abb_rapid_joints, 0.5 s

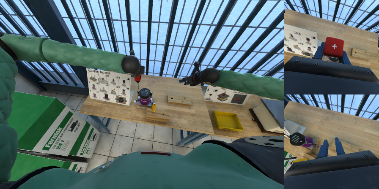R joints 24 86 -41 138 -137 50 51, 597 -381 307, 65 18 -74, 26 -97 0, 23. L joints 95 30 -103 130 -137 77 92, 651 -57 376, 64 -20 -74, -30 -96 0, 42. Torso joints 847. Base. Head -8 52. Camera 136 -16 799, 60 -8 -79, -14 -99 0
T_ROB_R: MoveAbsJ [24.1,85.7,-41.4,138.5,-137.5,50.2,50.5], vmax, fine, tool0;
T_ROB_R: g_MoveTo 22.9;
T_ROB_L: MoveAbsJ [94.8,29.6,-102.7,129.7,-136.7,77.3,92.0], vmax, fine, tool0;
T_ROB_L: g_MoveTo 41.9;
Set_torso [847.3];
Set_base [0.0,0.0,0.0];
Set_head [-8.1,52.0];

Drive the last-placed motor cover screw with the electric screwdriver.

T_ROB_L: MoveAbsJ [93.4,29.4,-103.3,129.4,-138.5,77.2,92.3], vmax, fine, tool0;
T_ROB_L: g_MoveTo 32.2;
Set_base [0.0,-0.1,0.0];
